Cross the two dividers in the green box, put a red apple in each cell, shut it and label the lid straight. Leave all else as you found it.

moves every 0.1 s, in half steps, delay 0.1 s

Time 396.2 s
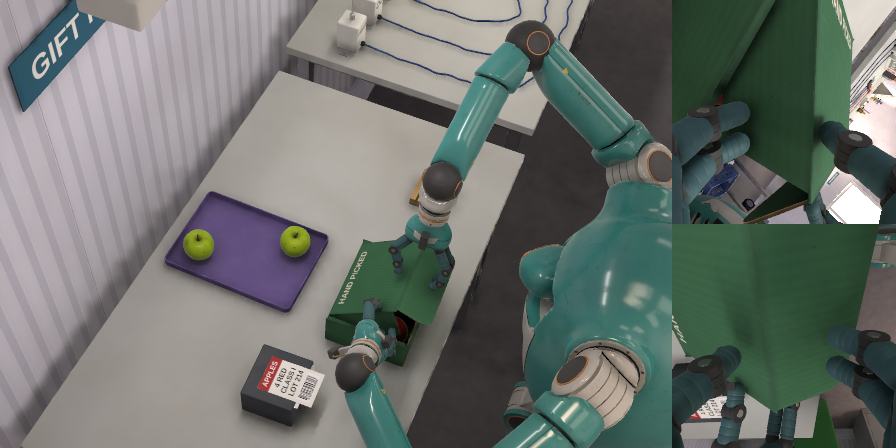C554 R557895505490597477594501465057t500462645i512536646m488537647e602801572 L541907487525555580468427560046t500532646i512469647m488469646e562877375

R500520498 Lm500500501
Lt500499500
Lt500501500
Lm500502500
hold
L497492493m500503499
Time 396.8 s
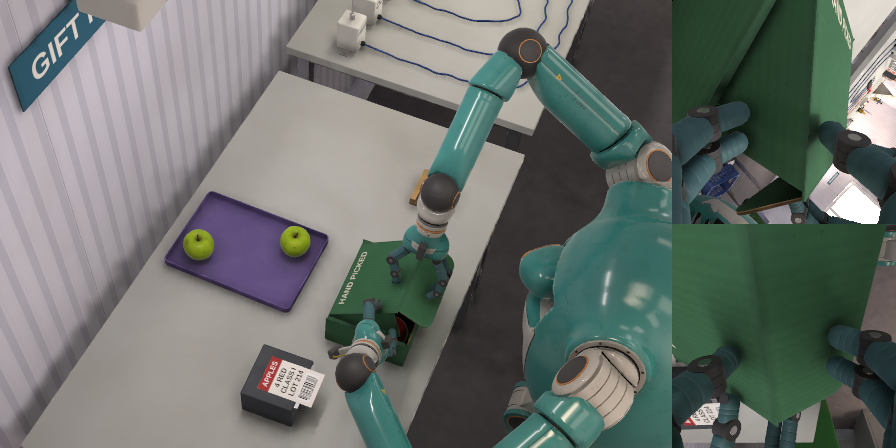C554 R557899504489597476594502465057t500462645i512537646m488537647e599803571 L541908487525555580468427560046t500532646i512469647m488468647e562877375

L493478484t500502500i500498500m500501499
L468474487492508509500t500506500i500494500m500495500
Rt500499500 L437476497482520519500m500494500
L413484514473530531500
L402496528465538538500
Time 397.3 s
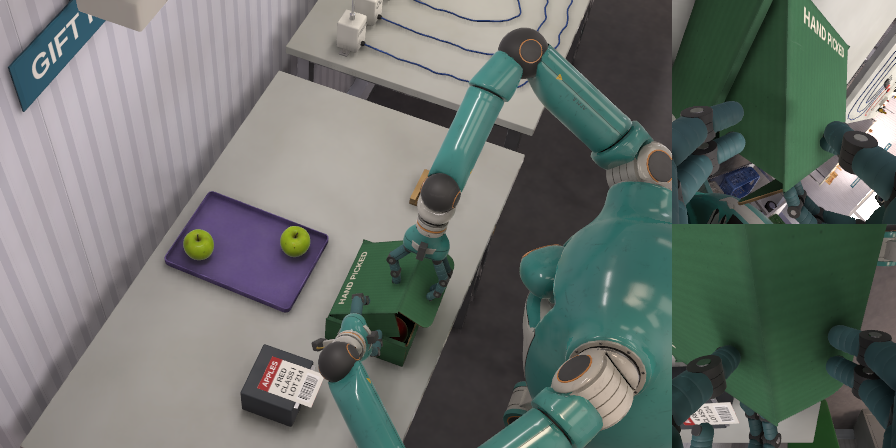C554 R557899504489597476594502465058t500462645i512537646m488537647e599803571 L531903485527564572481430569055t500537646i512465647m488465647e558872379

L411508550461540541500
L429520573460540543500
L452534592460538543500
Ri500499501 L471544606463536541500
Rt500500501 L488552594470530534500
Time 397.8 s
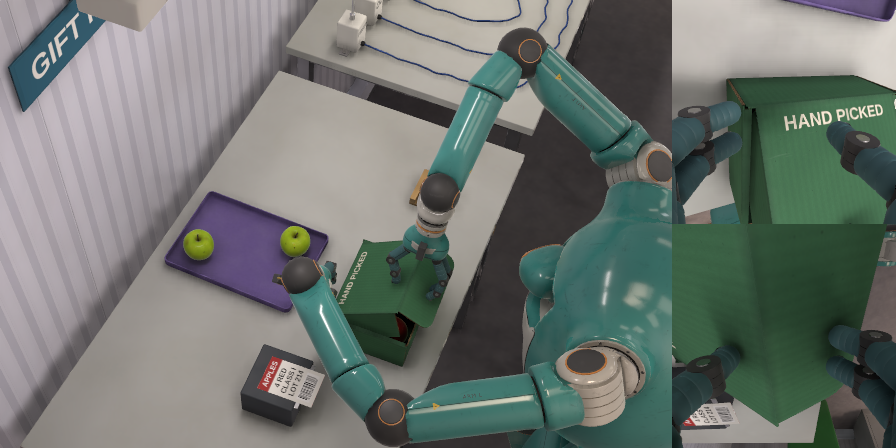C554 R557899504489597476594502465058t500461645i512537646m488537647e599803571 L512908502518592535531461587057t500538646i512464647m488463647e541862414

L498562567478522524500
Rt500501500 L507566534489512514500
Rt500501500 L514560509496506507500
L519546496
L520528492
